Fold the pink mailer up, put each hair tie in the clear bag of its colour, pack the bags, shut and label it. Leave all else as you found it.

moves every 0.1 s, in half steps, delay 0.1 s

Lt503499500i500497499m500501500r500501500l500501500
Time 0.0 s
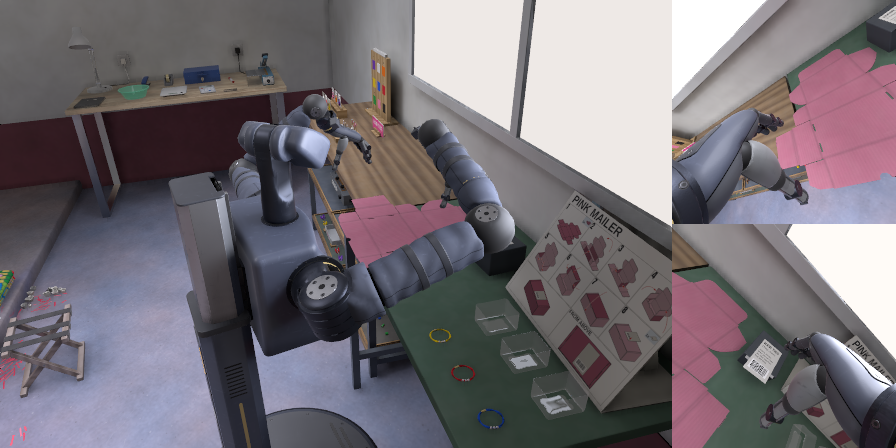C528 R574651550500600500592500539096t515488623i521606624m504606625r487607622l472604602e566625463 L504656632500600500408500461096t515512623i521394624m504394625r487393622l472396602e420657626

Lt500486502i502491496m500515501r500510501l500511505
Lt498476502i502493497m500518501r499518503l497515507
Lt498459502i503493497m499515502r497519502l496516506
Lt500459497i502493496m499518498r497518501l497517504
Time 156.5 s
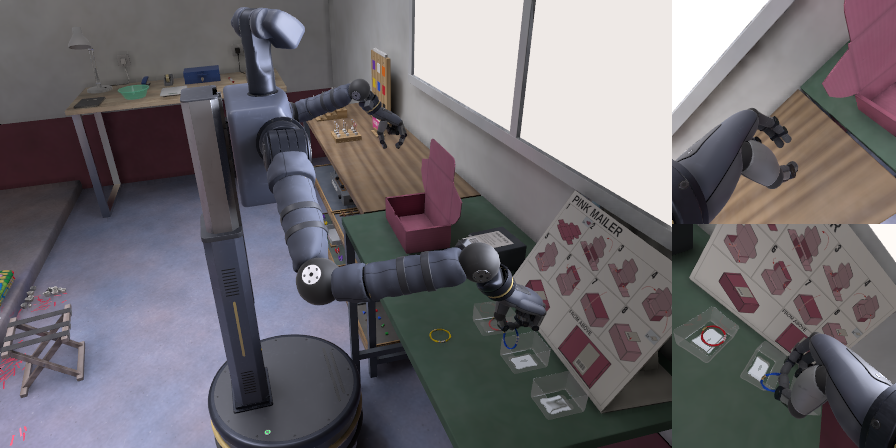C528 R583682456500600500598500522000t518538607i519552608m507545565r490542557l478541552e484650463 L540659680500600500400500494029t515476624i523431625m507431625r490460566l478461559e450639716

hold
hold
hold
R523510512
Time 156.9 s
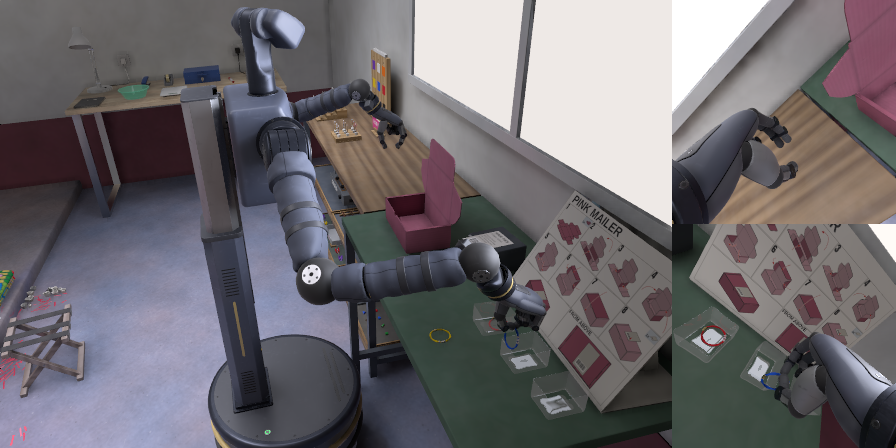C528 R583682456500600500598500522000t518538607i519552608m507545565r490542557l478541552e484650463 L540659680500600500400500494029t515476624i523431625m507431625r490460566l478461559e450639716

R543520521
R536530518
R520538509
R507542503
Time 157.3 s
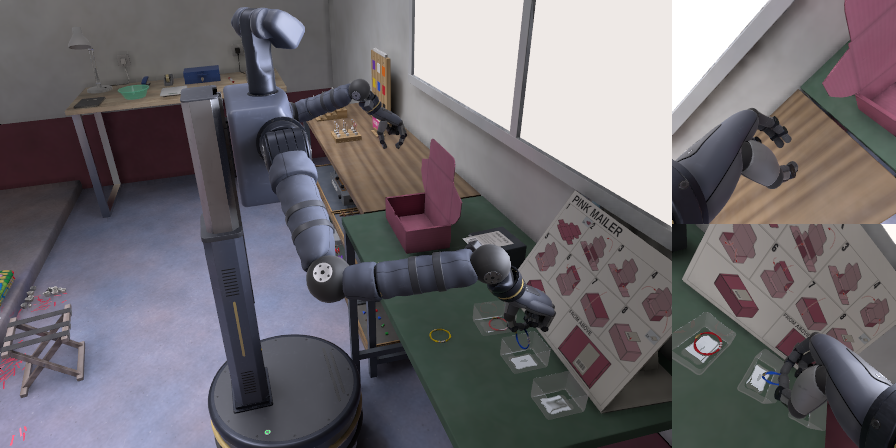C528 R589687459499600500598501522000t518538607i519552608m507545565r490542557l478541552e490651465 L540659681500600500400500494029t515476624i523431625m507431625r490460566l478461559e450639716

R501542502
R498544501
R500542500
R500528500
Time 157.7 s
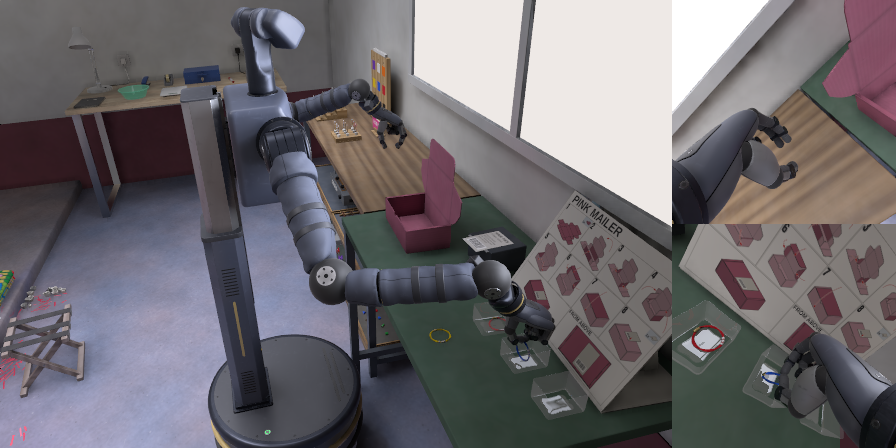C528 R590696460500600500598500522000t518538607i519552608m507545565r490542557l478541552e490655468 L540659680500600500400500494029t515476624i523431625m507431625r490460566l478461559e450639716

hold
hold
hold
hold
hold
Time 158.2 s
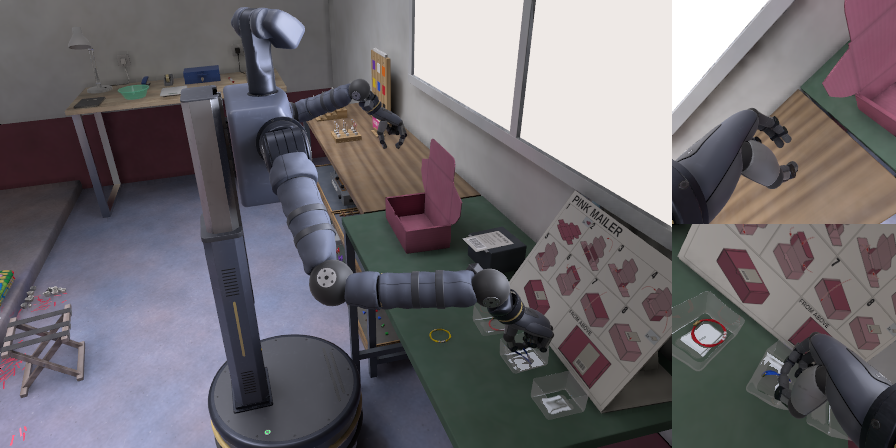C528 R590699460500600500598500522000t518538607i519552608m507545565r490542557l478541552e490655468 L540659680500600500400500494029t515476624i523431625m507431625r490460566l478461559e450639716

Rt500502498i500500499m500500502r500500502l501500501
Rt500495500i499508500l500500502
Rt500490500i499513500m500499505r500500505l500499504
Rt500489501i498512500r500499504
Rt500492501i499507500
Rt500496500m499500505r500500502l500500502
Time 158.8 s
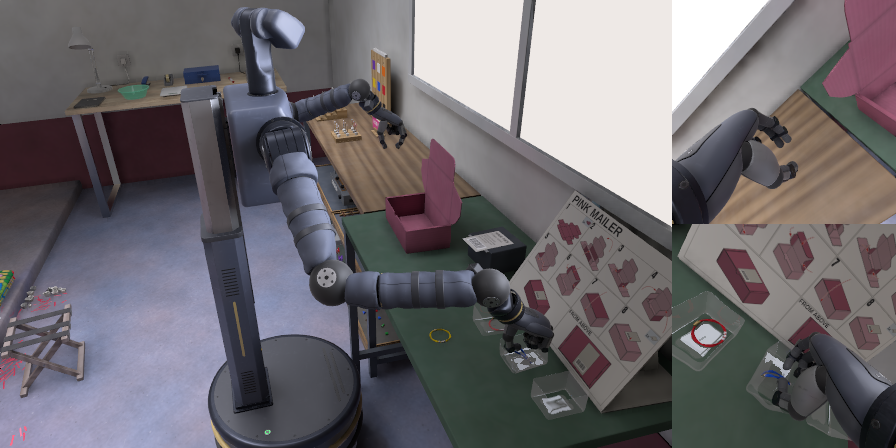C528 R590699460500600500598500522009t517529607i518564608m507544570r490541562l478540556e490655468 L540659680500600500400500494029t515476624i523431625m507431625r490460566l478461559e450639716

Rt500498499r500500502
R500494500r500500502
R498466501r500500502l501500501
R495438503
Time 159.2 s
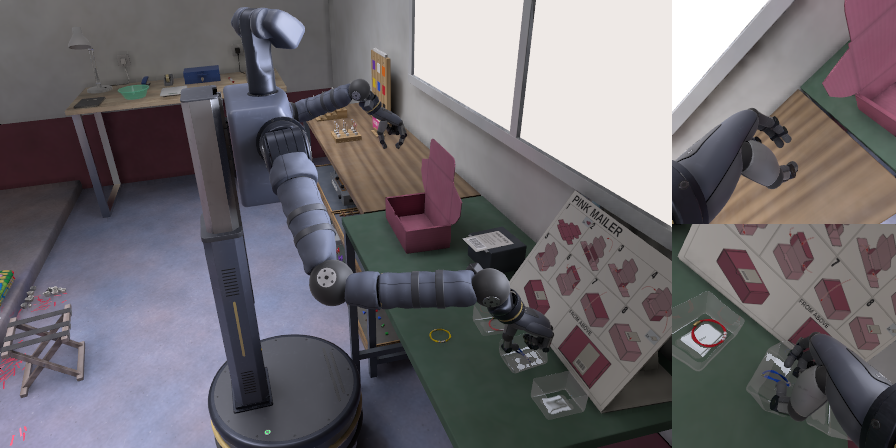C528 R590697460500600500598500522013t518527606i517566608m506544574r490541564l478540558e490654467 L540659680500600500400500494029t515476624i523431625m507431625r490460566l478461559e450639716

R478442511t500501500r500499501
R456466520r500499501l500499501
R434494530
R418514538t500501500
